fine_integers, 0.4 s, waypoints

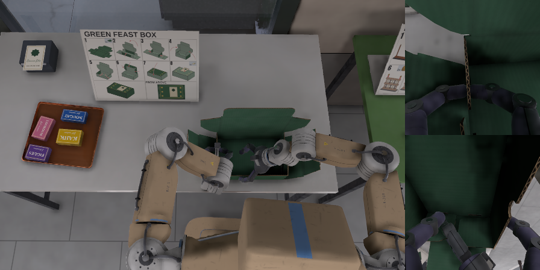R 366 25 74, 5 47 -88, -100 -1 -7, 80, tips 0 -47 146, 0 50 147. L 436 114 37, 71 -7 -70, -3 -100 7, 0, tips 0 2 128, 0 -13 129. Base. Camera 29 160 1297, 34 1 -94, 5 -100 1
36590,2514,7422,-19521,18917,4212,7975,0,-4681,14645,0,4954,14674,43559,11358,3700,28274,62,11812,0,0,189,12788,0,-1301,12938,0,0,0

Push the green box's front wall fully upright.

36676,2548,7384,-19524,18923,4236,6332,0,-4701,14644,0,4101,14668,43372,11325,3229,28239,58,11715,38,0,-1222,11786,0,1092,11338,29,-16,5
